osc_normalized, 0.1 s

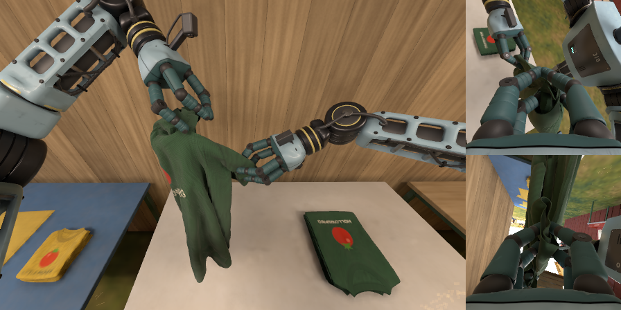R 406 -30 599, -8 87 -49, -96 -20 -20, 0, tips 18 -3 132, 19 11 132, -19 8 133, -19 -8 133. L 401 62 731, -46 -54 -71, -88 36 30, 0, tips 19 1 131, 19 -8 133, -19 5 127, -19 23 130. Base. Head 0 38. Camera 141 -1 851, 79 0 -62, 0 -100 0

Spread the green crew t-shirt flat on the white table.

[-0.001, -0.030, 0.048, -0.045, -0.075, 0.032, 0.99, 0.000, 0.000, 0.000, 0.000, 0.000, 0.000, 0.000, 0.000, 0.000, 0.000, 0.000, 0.000, 0.000, 0.000, 0.000, 0.000, 0.000, 0.000, 1.00, 0.000, 0.000, 0.000, 0.000, 0.000, 0.000, 0.000, 0.000, 0.000, 0.000, 0.000, 0.000, 0.000, 0.000, 0.000, 0.000, 0.000]
